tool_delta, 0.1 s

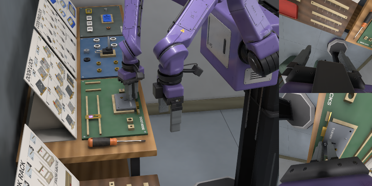R -45 961 1587, 0 100 0, -83 0 -55, 16. L 75 750 1115, 0 100 0, -27 0 96, 94. Base. Camera 993, -1 51 86, 100 1 0

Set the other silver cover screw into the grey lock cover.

R500499491500500500506 L500500500 B500500500
